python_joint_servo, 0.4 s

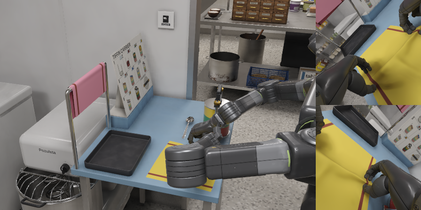R joints 62 36 -80 116 -154 83 -110, 465 -96 836, 5 -6 -100, 99 11 4, 16, tips 15 33 124, 24 64 125, 6 64 125, -10 41 64, -21 39 58. L joints 93 41 -117 123 31 -64 98, 439 113 839, 4 -4 -100, -99 12 -4, 40, tips 15 -18 125, 24 -73 125, 6 -73 126, -9 -40 66, -21 -39 60. Torso joints 279. Base. Camera 15 1025 1642, 45 -77 -45, -87 -50 0
right.servo_j([1.088, 0.630, -1.390, 2.021, -2.691, 1.448, -1.911])
right.gripper.move(0.016)
right.move_thumb(0.015, 0.033, 0.124)
right.move_index(0.024, 0.064, 0.125)
right.move_middle(0.006, 0.064, 0.125)
right.move_ring(-0.010, 0.041, 0.064)
right.move_little(-0.021, 0.039, 0.058)
left.servo_j([1.625, 0.711, -2.041, 2.143, 0.546, -1.117, 1.702])
left.gripper.move(0.040)
left.move_thumb(0.015, -0.018, 0.125)
left.move_index(0.024, -0.073, 0.125)
left.move_middle(0.006, -0.073, 0.126)
left.move_ring(-0.009, -0.040, 0.066)
left.move_little(-0.021, -0.039, 0.060)
torso.move(0.279)
base.move(0.000, 0.000, 0.000)

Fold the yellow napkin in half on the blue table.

right.servo_j([1.102, 0.621, -1.380, 1.995, -2.663, 1.439, -1.928])
right.gripper.move(0.024)
right.move_thumb(0.015, 0.025, 0.124)
right.move_index(0.023, 0.069, 0.125)
right.move_middle(0.006, 0.069, 0.125)
right.move_ring(-0.010, 0.041, 0.065)
right.move_little(-0.021, 0.039, 0.059)
left.servo_j([1.635, 0.704, -2.035, 2.123, 0.581, -1.104, 1.681])
left.gripper.move(0.045)
left.move_thumb(0.015, -0.016, 0.125)
left.move_index(0.024, -0.077, 0.125)
left.move_middle(0.006, -0.077, 0.126)
left.move_ring(-0.010, -0.040, 0.065)
left.move_little(-0.021, -0.040, 0.060)
